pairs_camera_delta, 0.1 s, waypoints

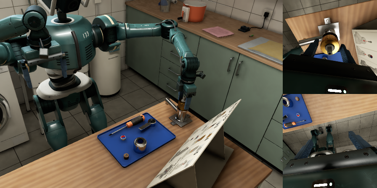R -320 -52 842, -5 82 57, -78 33 -53, 110. L 204 41 1195, -6 83 56, 27 55 -79, 66. Base. Camera 821, 5 -82 -57

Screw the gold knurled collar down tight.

R: position x=+0 y=+0 z=+0 | L: position x=+0 y=+0 z=+1 rotation rx=+1.0 ry=-17.2 rz=-12.1 grip=-17 | base forward=+0 left=+0 turn_left=+0.0
